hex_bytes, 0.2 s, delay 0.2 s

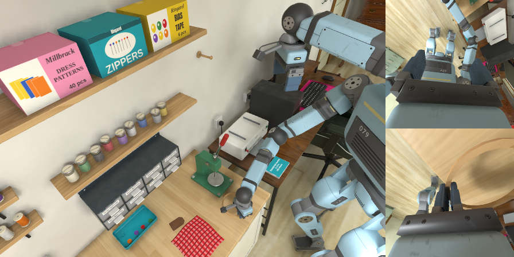R 154 1137 586, 0 100 0, -42 0 91, 8. L 256 390 641, 0 100 0, -6 0 100, 94. Camera 2010, -6 67 74, 100 9 0

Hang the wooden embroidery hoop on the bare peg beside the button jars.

78E83177D7C185A856FFF800800800800800800000
